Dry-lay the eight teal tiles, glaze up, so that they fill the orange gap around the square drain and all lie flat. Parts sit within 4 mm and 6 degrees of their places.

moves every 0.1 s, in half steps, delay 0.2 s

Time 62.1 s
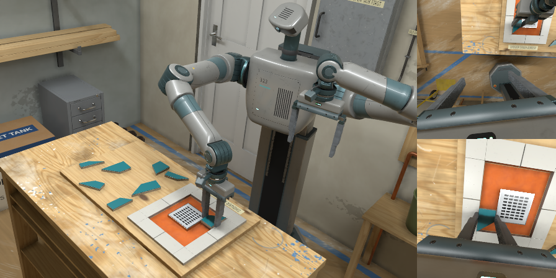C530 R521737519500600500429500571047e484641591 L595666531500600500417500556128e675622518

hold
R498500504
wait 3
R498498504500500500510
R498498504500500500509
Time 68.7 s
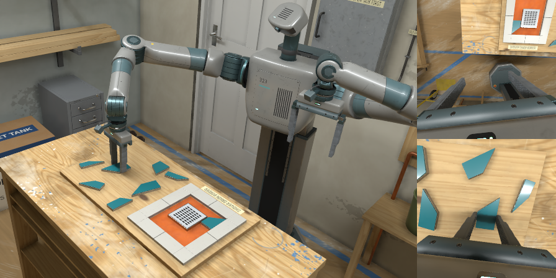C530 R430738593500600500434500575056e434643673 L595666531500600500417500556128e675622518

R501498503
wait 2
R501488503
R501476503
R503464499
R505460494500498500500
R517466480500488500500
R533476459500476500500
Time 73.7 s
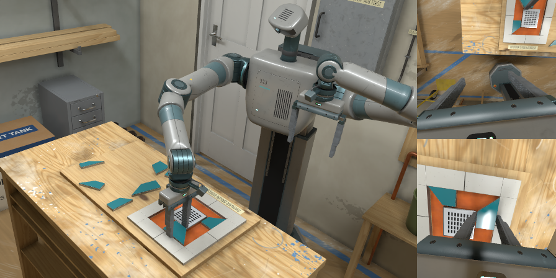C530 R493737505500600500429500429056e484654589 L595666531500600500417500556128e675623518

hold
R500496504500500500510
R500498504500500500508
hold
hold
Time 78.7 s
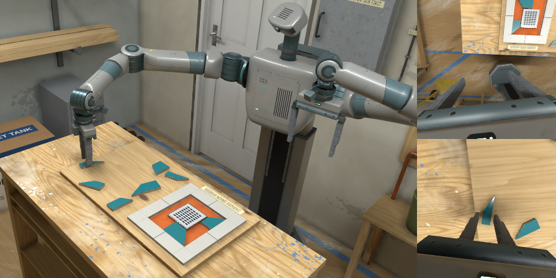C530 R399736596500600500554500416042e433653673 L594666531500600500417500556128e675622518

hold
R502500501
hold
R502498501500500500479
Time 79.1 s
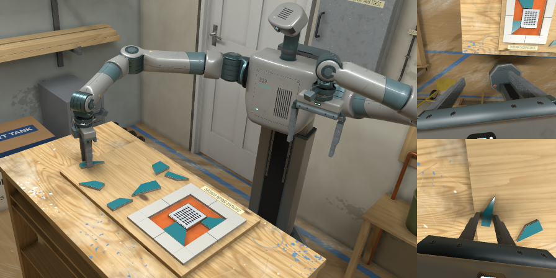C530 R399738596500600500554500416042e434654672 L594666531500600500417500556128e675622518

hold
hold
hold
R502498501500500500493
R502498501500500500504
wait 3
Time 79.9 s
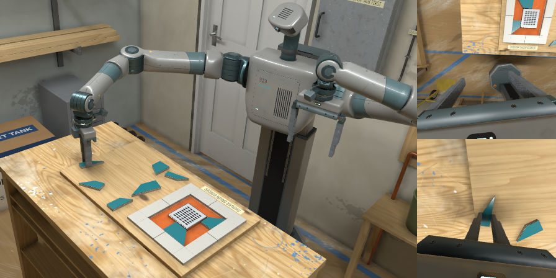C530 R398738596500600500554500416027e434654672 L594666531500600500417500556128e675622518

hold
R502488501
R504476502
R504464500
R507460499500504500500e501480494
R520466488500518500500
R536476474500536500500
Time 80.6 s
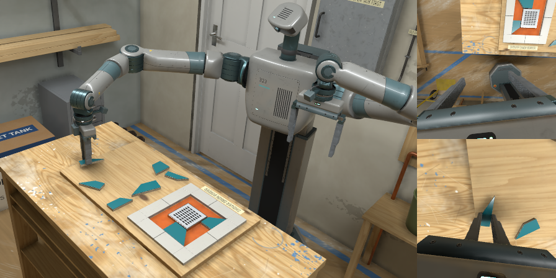C530 R399734596500600500553500415027e434652673 L594666531500600500417500556128e675622518

R566486451500562500500
R589494434500584500500
R603496423500598500500
R608496419500604500500e512486434
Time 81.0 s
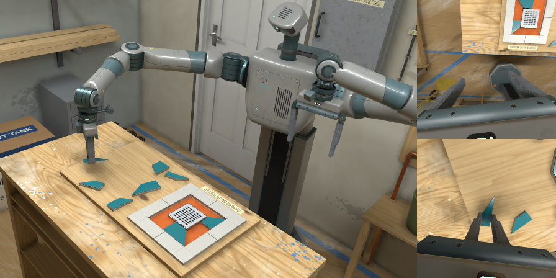C530 R406731591500600500531500405027e434650671 L594666531500600500417500556128e675622518

R608496419498606499500e514484426
R608496419498608499500
R611498418498608499500
R611498416498610499500
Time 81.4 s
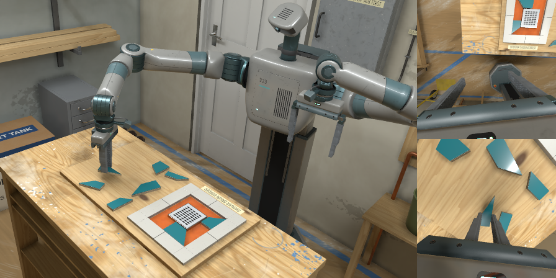C530 R426731574500600500462500407027e436647658 L594666531500600500417500556128e675622518

R614498415500612500500
R614498415500612500500e536488404
R614500415500612500500e543486401
R611502416498612499500e546488402
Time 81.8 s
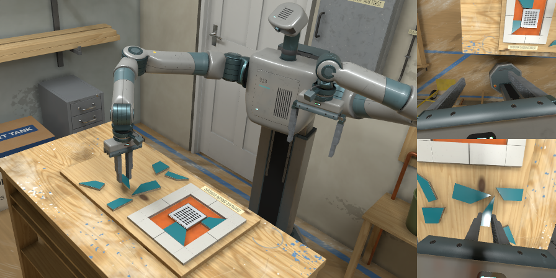C530 R446731559500600501413500450027e441645642 L594666531500600500417500556128e675622518

R611504416498614499500
R611506416498614499500
R611508418500610500500
R604508421499604502500
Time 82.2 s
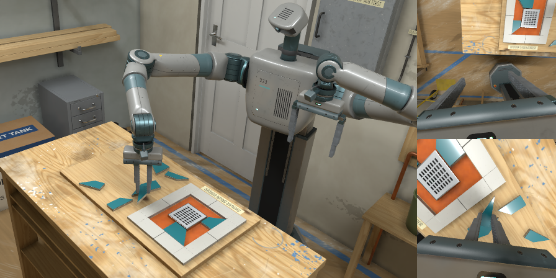C530 R465732544500600500401500516027e449643625 L595666531500600500417500556128e675622518

R585508436499586502500
R562506454497564501500
R537504476498538499500
R516502490
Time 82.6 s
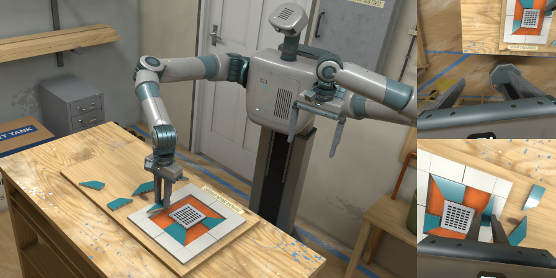C530 R481734532500600501424499565027e459643611 L595666531500600500417500556128e675622518

hold
hold
hold
hold
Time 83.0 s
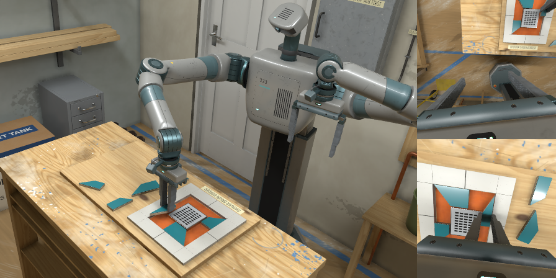C530 R483734530500600500429500570027e461643610 L595666531500600500417500556128e675622518

hold
hold
R497498505
hold
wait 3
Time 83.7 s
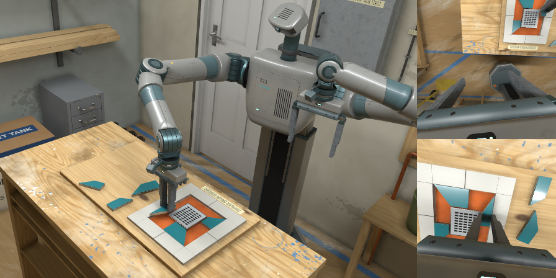C530 R483734531500600500429500570027e461643610 L595666531500600500417500556128e675622518

R500500504500502500500
R500502504
R500506504
R498508504
R499510502
R501510503
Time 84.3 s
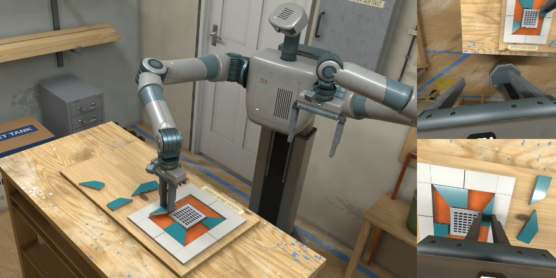C530 R483735531500600500429500571027e460644610 L595666531500600500417500556128e675622518

R501508503
R501504503
R499502502
hold
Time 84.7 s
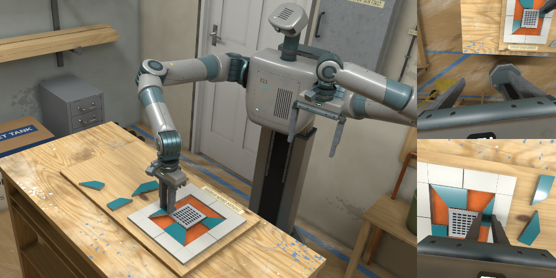C530 R483737531500600500429500571027e460645610 L595666531500600500417500556128e675622518

hold
hold
R501498503500500500510
R501498503500500500509
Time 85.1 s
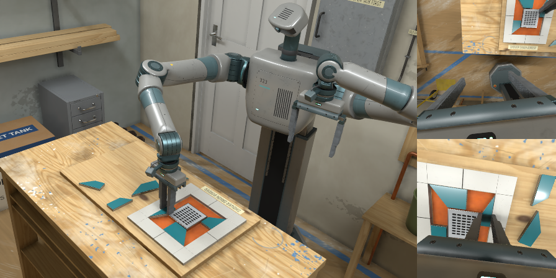C530 R483738531500600500429500571027e461645610 L595666531500600500417500556128e675622518

hold
R500490504
R498478504500500500516
R488466505
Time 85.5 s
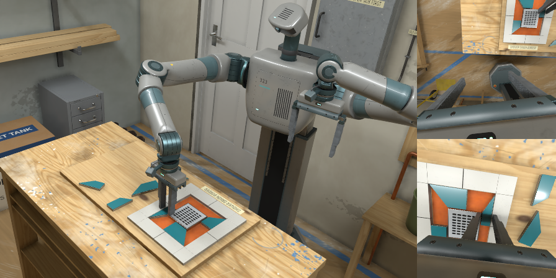C530 R483738531500600500429500571036e461645610 L595666531500600500417500556128e675622518

R474462507
R441468514
R408478520e478492529
R379488525e472506533
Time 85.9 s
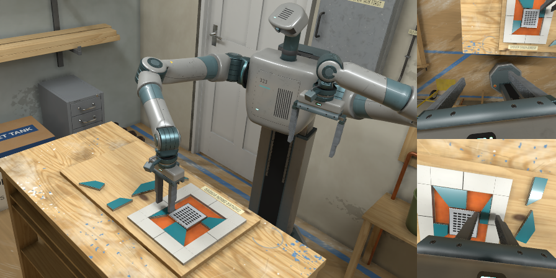C530 R479732531500600500429500571052e459643612 L595666531500600500417500556128e675622518

R363494525e473510535
R360500526e474522532
R364508526
R389514523499498502500
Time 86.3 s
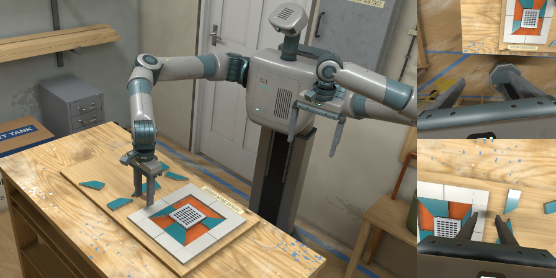C530 R457730535501600500429500571052e454643618 L595666531500600500417500556128e675622518

R419518517
R452514511
R478510507
R494504503
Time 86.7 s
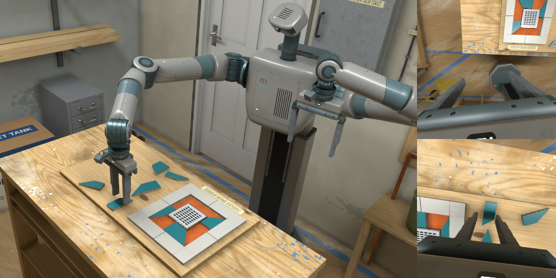C530 R440733538501600500429500570052e451647621 L595666531500600500417500556128e675622518

hold
hold
R501502503
R501508503
R501514503500502500500
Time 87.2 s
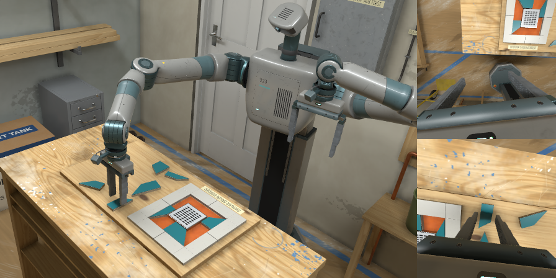C530 R439734538500600500429500570052e451648621 L595666531500600500417500556128e675622518

R501518503
R501516503
R501512503
R501506503
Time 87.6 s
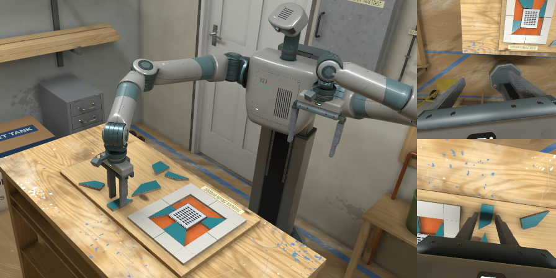C530 R439737538500600500429500571052e451650621 L595666531500600500417500556128e675622518

hold
hold
R501498503500500500479
hold
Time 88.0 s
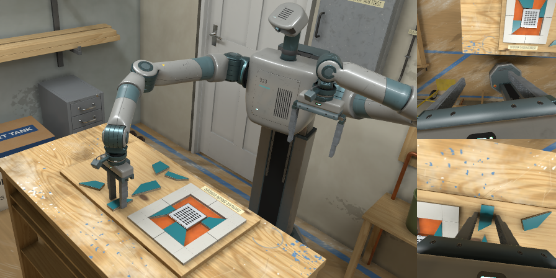C530 R439738538500600500429500571052e451650621 L595666531500600500417500556128e675622518

hold
hold
hold
R501498503500500500493
hold
R501498503500500500504
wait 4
R501488503
R501476503
R501464503
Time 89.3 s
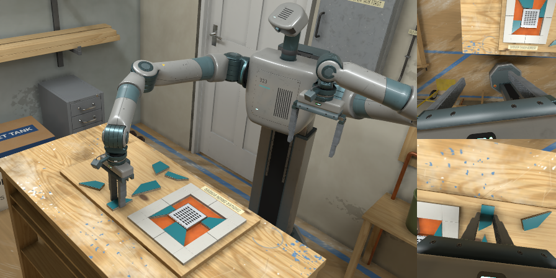C530 R439738538500600500429500571037e452650621 L595666531500600500417500556128e675622518

R507462504500496500500
R523466503500484500500
R546476506500470500500
R579486508500448500500
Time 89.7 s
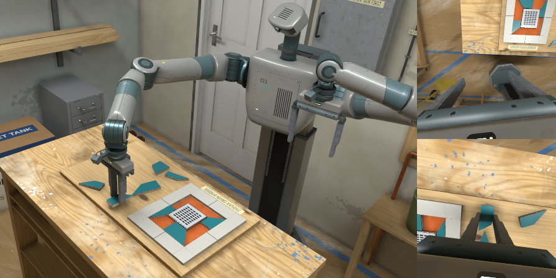C530 R440732538500600500427500569037e451647622 L595666531500600500417500556128e675622518

R607494511500430500500
R630496511500418500500
R638498513501412498500
R642498513501410498500e515490481
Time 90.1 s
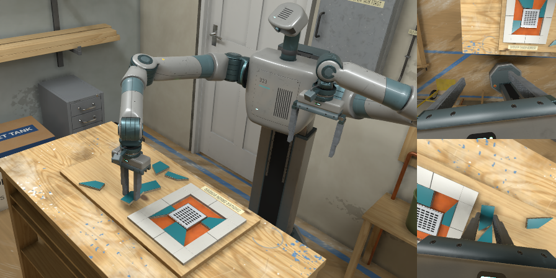C530 R457731540499600500407499538037e451644623 L595666531500600500417500556128e675622518

R642498513501408498500e520490474
R639500514501408498500
R638504513501410498500
R636506512501412498500
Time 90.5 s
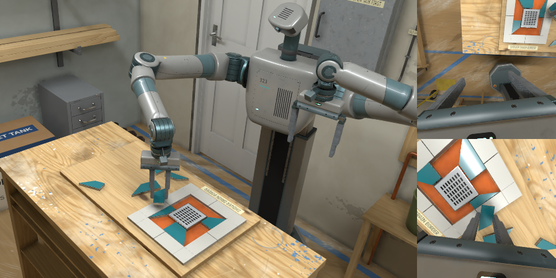C530 R481731541499600500401499483037e454642619 L595666531500600500417500556128e675623518

R627512512501418498500
R603512511501434498500
R572510508501452498500
R539506507499474497500
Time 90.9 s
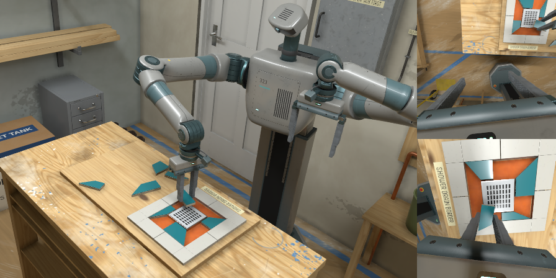C530 R503733543499600500422499438037e459643612 L595666531500600500417500556128e675623518

R518504505
hold
R499500502500500500500
R499498502
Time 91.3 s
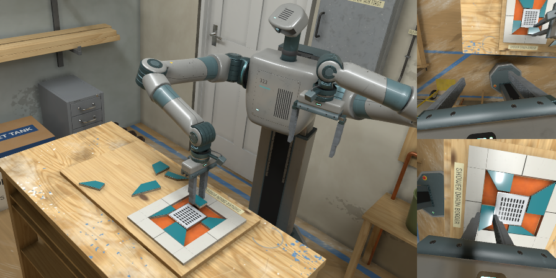C530 R508734544500600500429500429037e460644610 L595666531500600500417500556128e675623518

hold
hold
hold
R498500504
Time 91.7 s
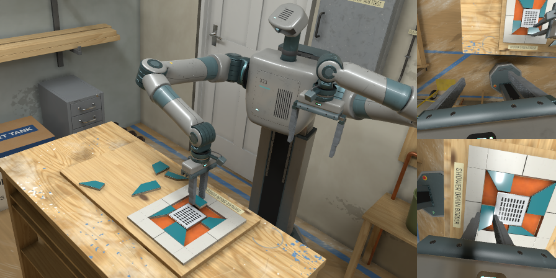C530 R508734543500600500429500429037e460644610 L595666531500600500417500556128e675623518

R498502504
R498506504
R501508503
R501510503
R501510503
R498508504
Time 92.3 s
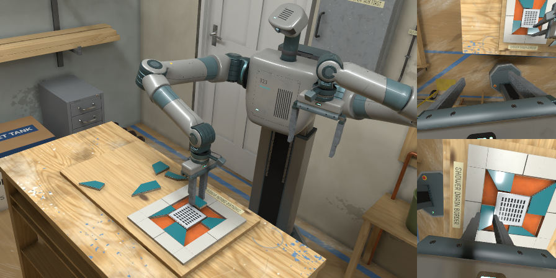C530 R508736543500600500429500429037e460645610 L595666531500600500417500556128e675623518

hold
hold
R501500503
hold
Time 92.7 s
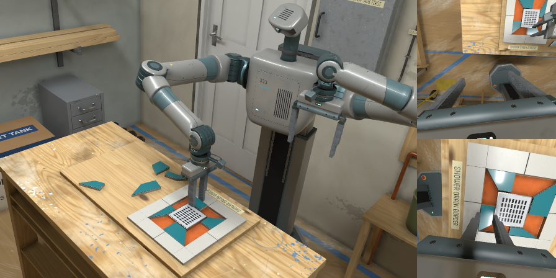C530 R508737543500600500429500429037e460646610 L595666531500600500417500556128e675623518

hold
hold
R498498504500500500510
R498498504500500500509
hold
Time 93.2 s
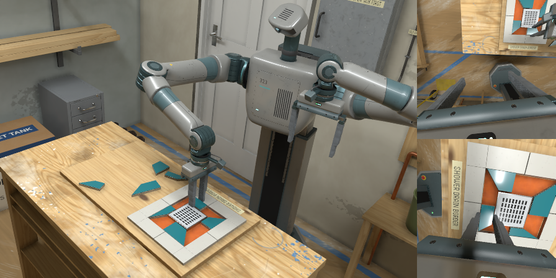C530 R508738543500600500429500429037e460646610 L595666531500600500417500556128e675623518

hold
R501496503
R501488503
R500476504500502500521e502480501
R493466514500508500500e494474511
